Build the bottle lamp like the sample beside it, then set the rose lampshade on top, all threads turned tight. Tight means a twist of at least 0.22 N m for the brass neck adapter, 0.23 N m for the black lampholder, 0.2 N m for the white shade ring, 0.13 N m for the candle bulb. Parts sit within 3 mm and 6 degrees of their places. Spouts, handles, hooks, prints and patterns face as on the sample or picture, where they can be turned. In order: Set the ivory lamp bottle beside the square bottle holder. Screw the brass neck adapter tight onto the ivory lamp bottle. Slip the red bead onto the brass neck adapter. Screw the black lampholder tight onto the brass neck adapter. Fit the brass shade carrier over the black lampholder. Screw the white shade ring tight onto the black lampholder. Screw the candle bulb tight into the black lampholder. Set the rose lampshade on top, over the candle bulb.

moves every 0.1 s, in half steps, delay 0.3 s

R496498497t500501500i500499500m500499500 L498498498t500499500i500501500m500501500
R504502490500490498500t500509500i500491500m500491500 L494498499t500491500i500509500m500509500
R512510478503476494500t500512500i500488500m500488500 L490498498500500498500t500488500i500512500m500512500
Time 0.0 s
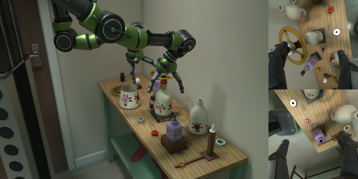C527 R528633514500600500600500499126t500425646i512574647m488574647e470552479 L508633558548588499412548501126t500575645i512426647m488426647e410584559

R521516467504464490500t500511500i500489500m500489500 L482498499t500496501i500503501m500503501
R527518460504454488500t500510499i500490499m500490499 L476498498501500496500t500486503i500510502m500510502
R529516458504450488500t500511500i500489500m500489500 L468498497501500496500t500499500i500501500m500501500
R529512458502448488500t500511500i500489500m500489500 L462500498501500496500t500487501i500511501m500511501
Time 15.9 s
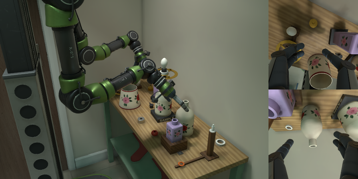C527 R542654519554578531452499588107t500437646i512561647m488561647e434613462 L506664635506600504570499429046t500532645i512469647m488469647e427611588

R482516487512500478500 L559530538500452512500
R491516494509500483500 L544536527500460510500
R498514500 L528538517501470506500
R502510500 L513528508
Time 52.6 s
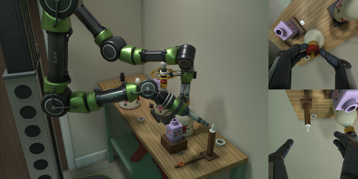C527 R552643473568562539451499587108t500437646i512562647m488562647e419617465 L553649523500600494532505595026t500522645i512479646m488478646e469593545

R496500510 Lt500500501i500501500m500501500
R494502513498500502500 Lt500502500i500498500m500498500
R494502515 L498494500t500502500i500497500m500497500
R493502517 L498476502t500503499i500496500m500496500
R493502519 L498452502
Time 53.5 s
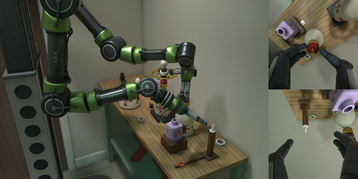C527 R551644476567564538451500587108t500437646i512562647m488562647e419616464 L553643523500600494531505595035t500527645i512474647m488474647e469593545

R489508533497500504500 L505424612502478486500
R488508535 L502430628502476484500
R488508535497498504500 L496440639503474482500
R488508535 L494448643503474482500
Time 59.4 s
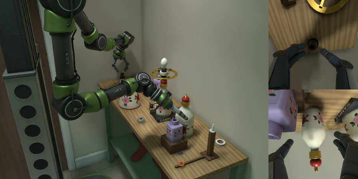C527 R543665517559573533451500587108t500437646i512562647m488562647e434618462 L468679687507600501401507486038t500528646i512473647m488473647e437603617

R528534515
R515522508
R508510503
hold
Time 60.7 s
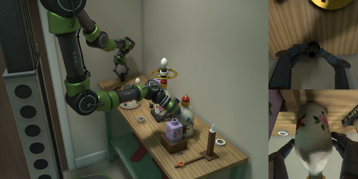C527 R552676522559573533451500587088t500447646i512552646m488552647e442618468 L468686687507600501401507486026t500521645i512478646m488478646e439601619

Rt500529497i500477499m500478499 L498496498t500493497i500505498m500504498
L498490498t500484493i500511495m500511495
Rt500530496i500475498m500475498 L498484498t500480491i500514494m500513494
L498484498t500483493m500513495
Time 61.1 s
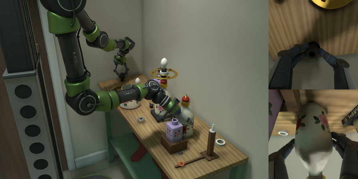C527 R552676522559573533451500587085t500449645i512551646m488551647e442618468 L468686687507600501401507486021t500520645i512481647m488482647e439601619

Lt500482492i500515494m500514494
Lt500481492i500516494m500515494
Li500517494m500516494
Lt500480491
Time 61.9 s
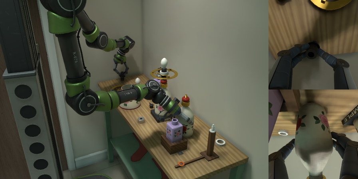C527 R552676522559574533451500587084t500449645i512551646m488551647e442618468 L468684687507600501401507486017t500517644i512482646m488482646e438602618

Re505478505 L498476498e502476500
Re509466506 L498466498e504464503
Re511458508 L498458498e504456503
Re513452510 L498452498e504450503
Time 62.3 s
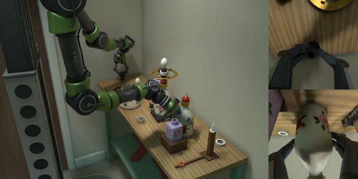C527 R552676521559574533451500587084t500449645i512551646m488551647e442617468 L468683687507600501401507486017t500517644i512482646m488482646e438600618

Re515446510 L498448498e504446503
Re516444513 L498446498e504444503
Re516446513 L500446498e502446502
Re518448513 L498448498e502448502
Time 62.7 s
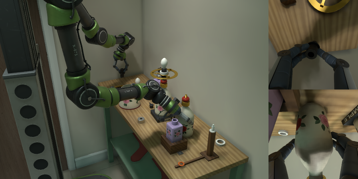C527 R552676522559573533451500587084t500449645i512551646m488551647e443610469 L468675687507600501401507486017t500517644i512482646m488482646e438593618

R498498500e516454513 L498454498e502454502
Re515462510 L498460498e502462502
L498470498t500482492e502472502
hold
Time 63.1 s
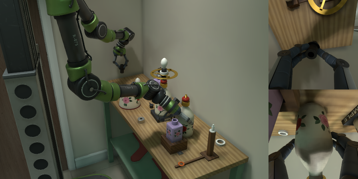C527 R552676522559573533451500587084t500449645i512551646m488551647e446602471 L468667687507600501401507486017t500517644i512482646m488482646e438585618

hold
R498498498
hold
hold
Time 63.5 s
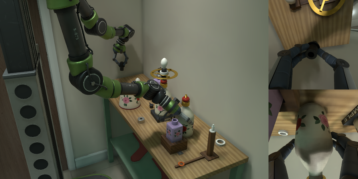C527 R552676522559573533451500587084t500449645i512551646m488550647e447598472 L468665687507600501401507486017t500517644i512482646m488482646e438582618

L512480486503496496500
L528464474506490489500
L556452452511482480500
L577452435515474470500
L594456420515470466500
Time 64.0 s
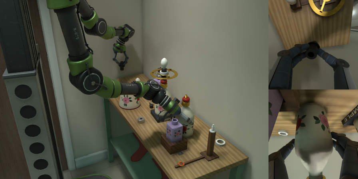C527 R552676522559574533451500587084t500449645i512550646m488550647e447598472 L470663686509600502402509485017t500517644i512482646m488482646e438584616

L601458413514468462500
L604458407510468461500
L604454405508468459500
L603450401504466460500
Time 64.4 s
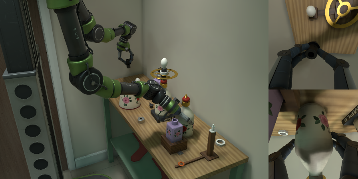C527 R552676521559573533451500587084t500449645i512551646m488550647e447598472 L485655673526595514409529470017t500517644i512482646m488482646e434590604

L599446398500466462500
L597442396495468465500
L593440395493470469500
L591438395491470470500
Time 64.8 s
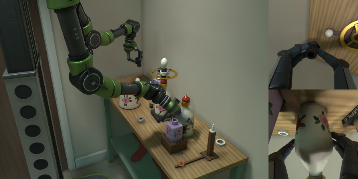C527 R552676521559574533451500587084t500449645i512551646m488550647e447598472 L500649660541589522422546458017t500517644i512482646m488482646e431594593

L590438393488470474500
L588438390485472477500
L585440386484474483500
L583442383482474487500
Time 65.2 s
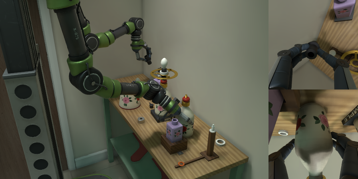C527 R552676521559574533451500587084t500449645i512551646m488550647e447598472 L515639644550582527439556444017t500517644i512482646m488482646e430596587

L581442381481476491500
L580446379481476493500t500483493i500518493
L578448379480478497500
L574454374480480501500
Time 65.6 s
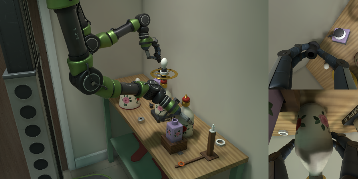C527 R552676521559574533451500587084t500449645i512551646m488550647e447598472 L529630626552581527453554431017t500517644i512482646m488482646e433595584

L573458372479482505500
L571462369480486509500
L569466367482488511500
L566472365483490516500
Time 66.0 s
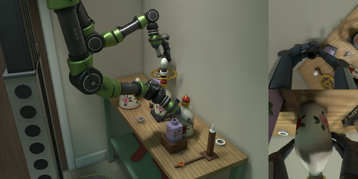C527 R552676521559573533451500587084t500449645i512551646m488550647e447598472 L541623606549583525461546420017t500517644i512482646m488482646e441593582

L560478360483492520500
L555484357484496522500
L545488355486500524500
L535492352488504524500
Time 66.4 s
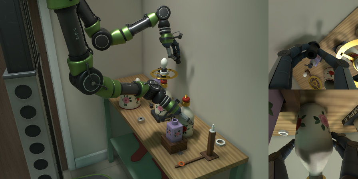C527 R552676521559573533451500587084t500449645i512551646m488550647e447598472 L552619585541589520464536414017t500517644i512482646m488482646e453588578

L524496350490506527500
L510500348492510527500
L498504348494512527500
L487508350494514527500
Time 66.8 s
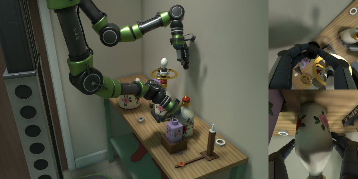C527 R552676521559573533451500587084t500449645i512551646m488550647e447598472 L558618561528595513459525412017t500517644i512482646m488482646e465581571

L480512355494514527500
L476518371494514525500
L475524391495512521500
L478532422496508515500
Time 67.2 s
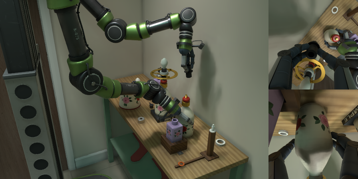C527 R552676521559573533451500587084t500449645i512551646m488551647e447598472 L557619538514599509450515415017t500517644i512482646m488482646e473574562

L484534449
L488526474497502504500
hold
L496504497
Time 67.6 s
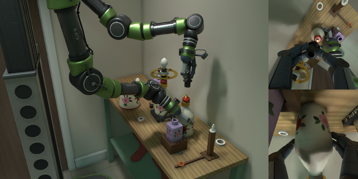C527 R552676521559573533451500587084t500449645i512551646m488551647e447598472 L553624523504600507444508417017t500517644i512482646m488482646e477569555

hold
hold
hold
hold
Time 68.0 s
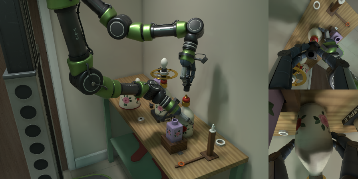C527 R552676521559573533451500587084t500449645i512551646m488551647e447598472 L553626521504600506444507417017t500517644i512482646m488482646e477569554

hold
R497496504 L495498503
hold
L495498503
hold
R497496504
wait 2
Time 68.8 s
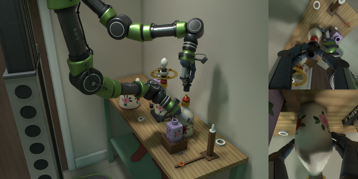C527 R552676521559574533451500587084t500449645i512550646m488550647e447598472 L553626521504600506444507417017t500517644i512482646m488482646e476570555

L498508502504500501500
L498518500508500499500t500484494i500518492
L498528500510500500500
L498532498508500499500
L498532500
L496528499
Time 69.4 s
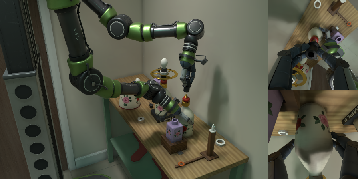C527 R552676521559574533451500587084t500449645i512550646m488550647e447598472 L553628521504599509444510418017t500517644i512483645m488483646e477569554

L496518501i500516493m500514494
hold
Lm500514495
Lt500482493i500517493m500515495
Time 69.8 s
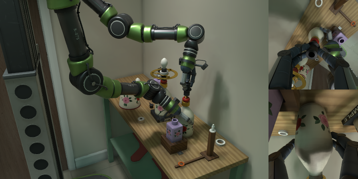C527 R552676521559574533451500587084t500449645i512550646m488550647e447598472 L553632521504599511444512418017t500518644i512483645m488483645e478568553

hold
Lt500481492m500516494
L497504504
Lm500515494
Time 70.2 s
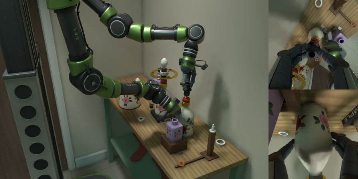C527 R552676521559574533451500587084t500449645i512550646m488550647e447598472 L553634521504599512444512418017t500518644i512483645m488483645e478568553

L496496501500524500500t500482493
L493498503498566500500
L493498503498604500500
L493498505496628501500
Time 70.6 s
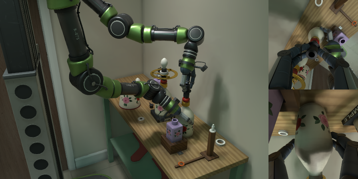C527 R552676521559574533451500587084t500449645i512550646m488550647e447598472 L553634521504599511442512419017t500518644i512483645m488483645e478568553

L495496505495638503500
L495496505497642508500
L493496505498644510500
L493496505499644508500
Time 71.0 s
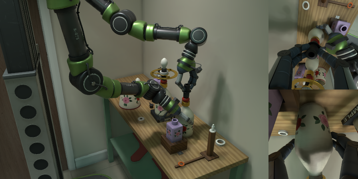C527 R552676522559574533451500587084t500449645i512550646m488550647e447598472 L553634522510599506406511466017t500518644i512483645m488483645e482561550

L493496505499644506500
L495498505499644504500i500516494m500514495
L497498506500644502500
L497498506500644500500
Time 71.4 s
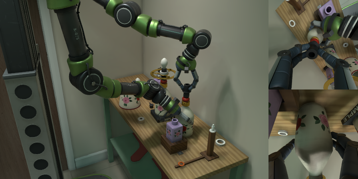C527 R552676522559574534451499587084t500449645i512551646m488550647e447598472 L553634522507600496414508550017t500518644i512483645m488483645e486554545

L499498504500644498500
L499498504502644498500
L501498504502644498500
L502498502502644498500t500483493i500515494m500513495
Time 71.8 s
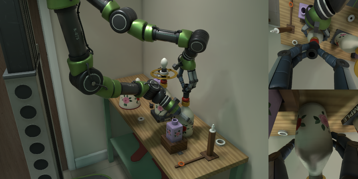C527 R552676522559574534451500587084t500449645i512550646m488550647e447598472 L553634523502600492464508593017t500518644i512483645m488483645e479563544

L502498502502644498500
R496498499 L502498500503644496500
L500498500501644496500
L500498500501644496500
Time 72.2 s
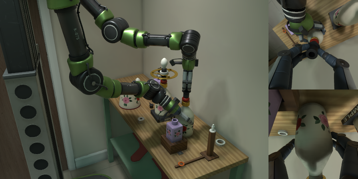C527 R552676522559573534451500587084t500449645i512550646m488550647e447598472 L554634523496600492540509591018t500518644i512483645m488483645e469573546

L500498498500644498500
L502498498500642498500
L502496498501620496500
L502496498499578496500
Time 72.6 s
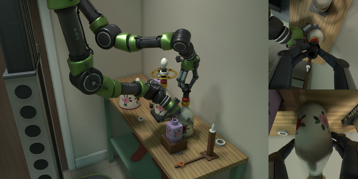C527 R552676522559573533451500587084t500449645i512550646m488550647e447598472 L554634523492600498596509527018t500518644i512483645m488483645e462581551

hold
hold
hold
hold
